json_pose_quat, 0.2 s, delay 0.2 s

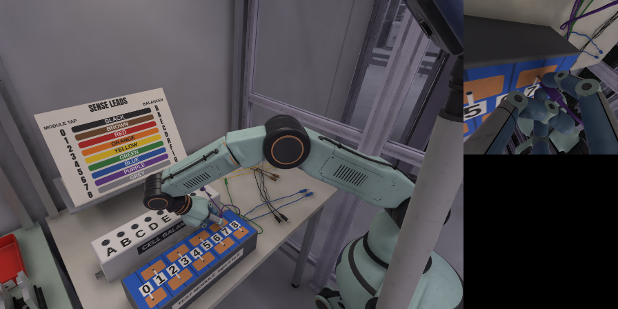R 391 299 110, -19 -63 -76, -17 -74 65, 19, tips 0 28 100, 12 4 145, -10 6 143. Base. Camera -48 664 742, 60 -59 -54, -68 -73 3
{"arm": {"position": [0.391, 0.299, 0.110], "rotation": [0.344, 0.930, -0.114, -0.063], "gripper": 0.019, "thumb": [0.000, 0.028, 0.100], "index": [0.012, 0.004, 0.145], "middle": [-0.010, 0.006, 0.143]}, "base": [0.000, 0.000, 0.000]}

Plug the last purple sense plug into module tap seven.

{"arm": {"position": [0.391, 0.298, 0.110], "gripper": 0.030, "thumb": [0.000, 0.028, 0.101], "index": [0.020, 0.008, 0.145], "middle": [-0.017, 0.010, 0.142]}}
